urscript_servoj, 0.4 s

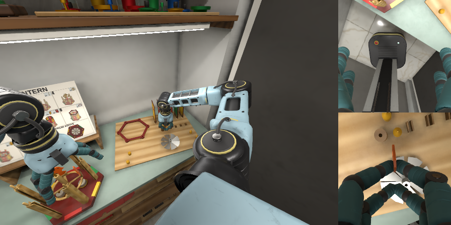R joints 70 95 -90 103 -103 67 -19, 381 -528 906, 8 -14 -99, -85 -53 1, 0, tips 18 -6 130, 19 6 131, -19 5 130, -19 -4 130. L joints 99 2 -82 84 -81 99 -6, 404 -80 1114, 0 0 -100, 0 -100 0, 112, tips 19 66 131, 19 -66 131, -19 -66 131, -19 66 131. Torso joints 746. Base. Head -60 39. Camera 96 -77 1457, 39 -67 -63, -86 -50 0
servoj([1.2154, 1.6530, -1.5728, 1.8030, -1.7994, 1.1643, -0.3310]) # right
rq_move(255) # right
set_thumb([0.018, -0.006, 0.130]) # right
set_index([0.019, 0.006, 0.131]) # right
set_middle([-0.019, 0.005, 0.130]) # right
set_ring([-0.019, -0.004, 0.130]) # right
servoj([1.7356, 0.0322, -1.4327, 1.4683, -1.4199, 1.7287, -0.1116]) # left
rq_move(0) # left
set_thumb([0.019, 0.066, 0.131]) # left
set_index([0.019, -0.066, 0.131]) # left
set_middle([-0.019, -0.066, 0.131]) # left
set_ring([-0.019, 0.066, 0.131]) # left
set_torso([0.746])
set_base([0.000, 0.000, 0.0000])
set_head([-1.0435, 0.6841])

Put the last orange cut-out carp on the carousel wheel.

servoj([1.2175, 1.6611, -1.5702, 1.8219, -1.8060, 1.1700, -0.3198]) # right
set_thumb([0.018, 0.019, 0.114]) # right
set_index([0.019, -0.032, 0.101]) # right
set_middle([-0.019, -0.028, 0.105]) # right
set_ring([-0.019, 0.029, 0.104]) # right
servoj([1.7352, 0.0492, -1.4292, 1.4916, -1.4183, 1.7277, -0.1045]) # left
set_base([-0.012, 0.009, 0.0652])
set_head([-1.0409, 0.6850])
